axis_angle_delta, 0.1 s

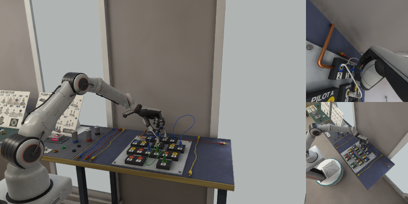R 744 -357 916, -31 -56 -77, 87 -49 1, 0, tips 23 57 153, 26 77 157, 9 62 104, -14 57 93, -31 56 84. Base. Camera -541 -717 1477, 92 28 -26, 29 -96 -2

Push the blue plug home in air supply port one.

position: -0.3 0.0 -1.2; rotation: 0.42 0.91 -0.05 0.4; gripper: 0.1; thumb: 0.7 3.0 -1.9; index: 0.8 -3.2 -2.4; middle: 0.0 0.0 -0.5; ring: 0.0 0.0 -0.3; little: 0.1 0.1 -0.3
base: 0.0 0.0 0.0
